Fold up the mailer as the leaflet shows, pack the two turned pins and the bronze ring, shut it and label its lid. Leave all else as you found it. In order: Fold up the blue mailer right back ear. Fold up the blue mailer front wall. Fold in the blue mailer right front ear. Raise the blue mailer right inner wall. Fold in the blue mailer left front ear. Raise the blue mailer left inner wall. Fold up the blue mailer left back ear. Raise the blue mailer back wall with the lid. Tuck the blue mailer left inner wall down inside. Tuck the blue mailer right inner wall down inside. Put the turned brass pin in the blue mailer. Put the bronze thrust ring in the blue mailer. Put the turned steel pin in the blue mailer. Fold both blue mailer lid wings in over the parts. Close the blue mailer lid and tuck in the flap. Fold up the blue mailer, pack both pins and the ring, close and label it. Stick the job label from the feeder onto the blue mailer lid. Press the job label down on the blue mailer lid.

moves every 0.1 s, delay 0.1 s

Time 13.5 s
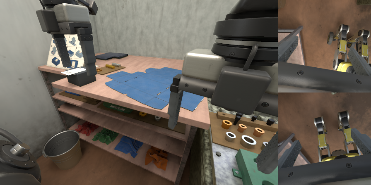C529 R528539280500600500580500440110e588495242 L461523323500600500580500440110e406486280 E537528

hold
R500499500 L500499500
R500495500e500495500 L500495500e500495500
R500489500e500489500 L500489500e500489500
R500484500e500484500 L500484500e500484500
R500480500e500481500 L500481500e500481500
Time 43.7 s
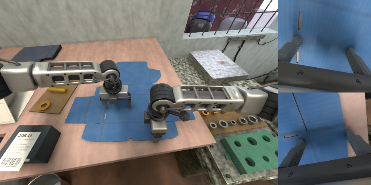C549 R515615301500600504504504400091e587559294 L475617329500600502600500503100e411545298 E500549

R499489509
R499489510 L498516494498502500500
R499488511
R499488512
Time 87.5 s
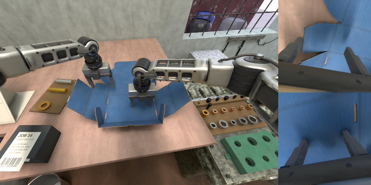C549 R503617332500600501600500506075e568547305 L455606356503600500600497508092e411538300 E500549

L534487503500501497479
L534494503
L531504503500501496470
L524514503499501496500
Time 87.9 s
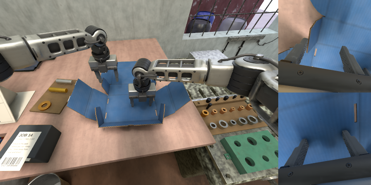C549 R503617332500600502600500506075e568547305 L466598357503600501600497508056e418535303 E500549

L519519503500501495482
L512525502500500492500
L509524502501500489500
L507520502501500489500
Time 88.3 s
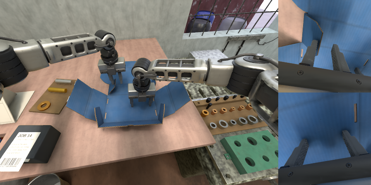C549 R503616332500600501600500506075e568546305 L473605357511599500599489508032e420540303 E500549

L506519502501500492500
L505516501500500495500
L502510501500500499503
L495495503499500505500
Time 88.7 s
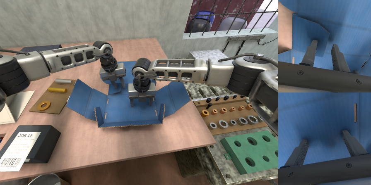C549 R503616332500600501600500506075e568546305 L476612357521598501597479507033e419545302 E500549

L487482505499500511500
L478479505499500514500
L471485505499500514479
L465494507499500509500
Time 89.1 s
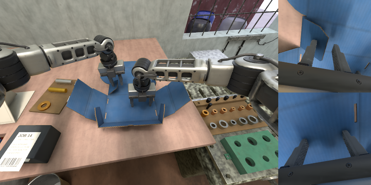C549 R503617332500600501600500506075e568546305 L469605358505600500600495508035e421538303 E500549

L465501509
L476504506
hold
hold
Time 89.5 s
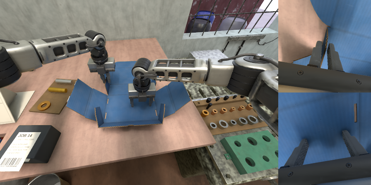C549 R503617332500600501600500506075e568546305 L457605361500600500600500508014e417538302 E500549

hold
hold
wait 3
L500503502
hold
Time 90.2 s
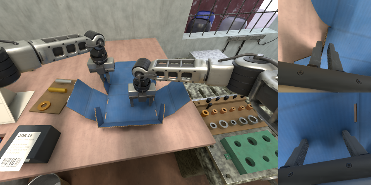C549 R503617332500600501600500506075e568546305 L457605360500600500600500507014e417538302 E500549

L500502501
hold
hold
L500501502500500500486
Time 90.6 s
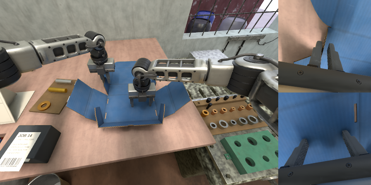C549 R503617332500600501600500506075e568546305 L458605360500600500600500507014e417538302 E500549

hold
hold
hold
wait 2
L499501501
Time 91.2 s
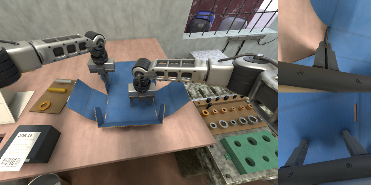C549 R503617332500600501600500506075e568546305 L458605361501600500600499507002e417538302 E500549

L499498498
L500495494
L501492488e491492497
L502489484e490490497
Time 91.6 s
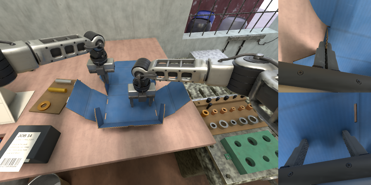C549 R503617331500600501600500508075e568547305 L458604358500600502600500508003e415537301 E500549

L503488480
L504489477
L506492474497500499500
L508495471496498499500
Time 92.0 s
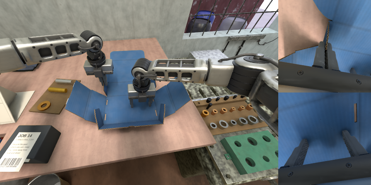C549 R502617331500600501600500509075e568546305 L458601350499600503599501510003e408534298 E500549

L510499470496497499500
L511504470497495498500
L513510470496493497500
L513516471496491496500
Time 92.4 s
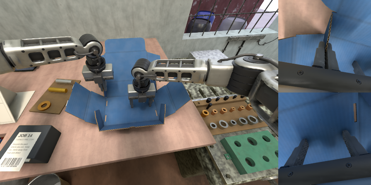C549 R502617331500600501600500509075e568547305 L459601341496600504598503518003e405534296 E500549

L512521474496491495500
L511526477496492495500
L509529481496494494500
L507529486
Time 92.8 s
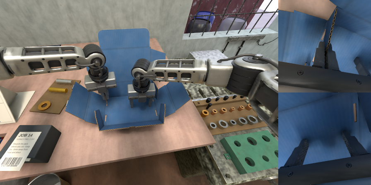C549 R502617332500600501600500509075e568547305 L462607332496600502596504529003e404537296 E500549

L504526494497499495500
L502523501
L501518504
L500514505
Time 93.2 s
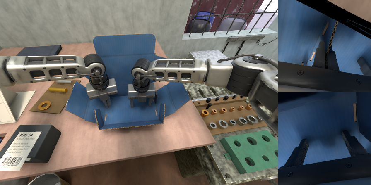C549 R502617332500600501600500507075e568547306 L463611330500600501595499531003e403539295 E500549

hold
hold
R502507499499499500500
R501499499499497500500
R502495499
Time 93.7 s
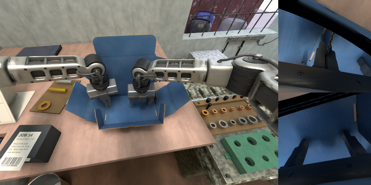C549 R502616331500600501600500508075e568546305 L464611330500600501595499530003e403539295 E500549

R501490500 L498512501499501500500
R501487500500502500500
R501485501500505501500
R501484501501511502500
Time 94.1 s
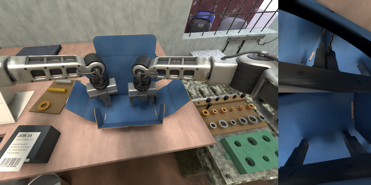C549 R503612330500600501600500508076e570544305 L463611330501600501595499530002e403539294 E500549

R502485500501516502504
R502485500501518502500
R502485500501518503509
R502485499502518503500
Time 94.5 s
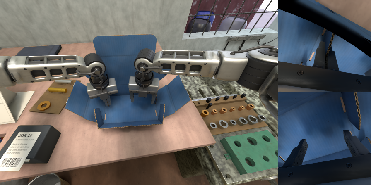C549 R504605330497600504599504485085e574541305 L463611330501600501595499530002e403539294 E500549

R503486498502518502504
R503487496501518502500
R504487495501518503504
R505488494502519503500
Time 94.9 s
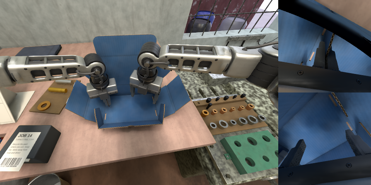C549 R505598328494600507591508460093e578539304 L463611330501600501595499530002e403539294 E500549

R506489493502519502504
R507490492501518502500
R507491491501518503504
R507493490501518503500
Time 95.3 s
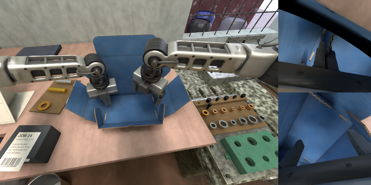C549 R508593324493599512576513437101e583537302 L463611330501600501595499530002e403539294 E500549

R507495489502518502505
R508496489502518502500
R509497488501518503504
R510499489501518503500
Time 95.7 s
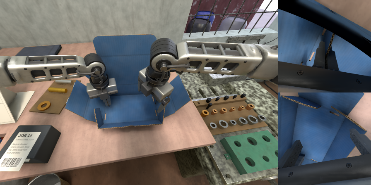C549 R511590319493598517556518419110e587537300 L463611330501600501595499530002e403539294 E500549

R510502489501518502500
R510504489501518502500
R510505489502518502500
R510507491502519503500
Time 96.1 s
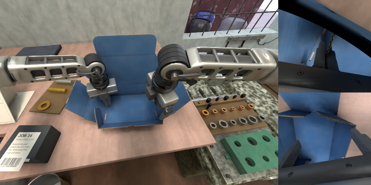C549 R516591314494598521532522408110e591539298 L463611330501600501595499530002e403539294 E500549

R509509491501519503500
R508509493501518502500
R506509496501516502500
R503516501501511501500e501505499
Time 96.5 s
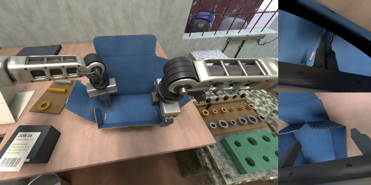C549 R520594310497597525505525403110e594542296 L463611330501600501595499530002e403539294 E500549

R500522507500504500500e500508499
R497513522496500500500e495502502
R496500533493500499500
R496496534494500499500
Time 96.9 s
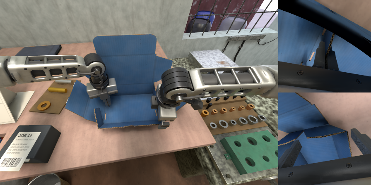C549 R520599315498597522499522403110e592543297 L463611330500600501595499530002e403539294 E500549

R497501526496500500500
R498505517
R499507510
R499510505
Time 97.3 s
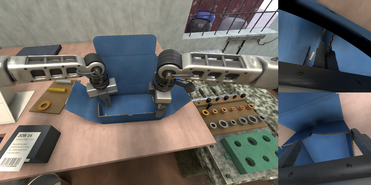C549 R519599324498599517499517401110e590543298 L463611330501600501595499530002e403539294 E500549

R499511503
R500512500500500500500
R500515499
R500515498
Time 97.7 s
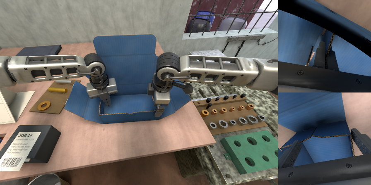C549 R519601325498598520499520402110e590544299 L463611331501600501595499530002e403539295 E500549

hold
hold
hold
L498508499499500500512
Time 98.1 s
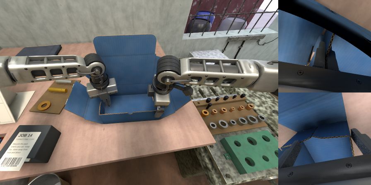C549 R519602325498597522498522403110e590544298 L463611331501600501595499530002e403539295 E500549

L496505499499501500500
L495498501499505500500
L494491501500509500500
L494491501500510500500
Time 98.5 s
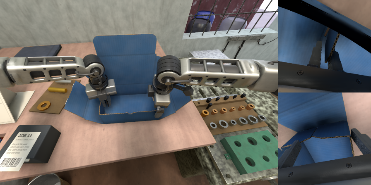C549 R519602325498597523498522403110e590544298 L462611330500600500597500525014e402539293 E500549

L494489500500510500500
L495474498500508500500
L495460496500506500500
L490457495499504498500e486478490
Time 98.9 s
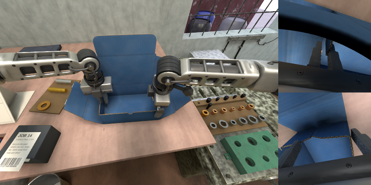C549 R518602325498597523499523403110e590544298 L459602329500600501599499513014e398534291 E500549

L483463495499503496500
L471474496500502493500
L461483496500501490500
L456486496501500488500
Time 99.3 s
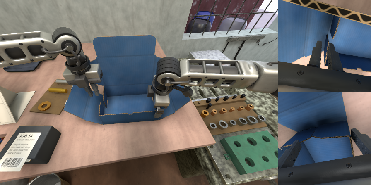C549 R518602325498597523499523403110e590544298 L450589326508600501599492509014e386529280 E500549

L456487495501499488500
L456486496500500489500
L457489497500500488497
L464506498501500485497
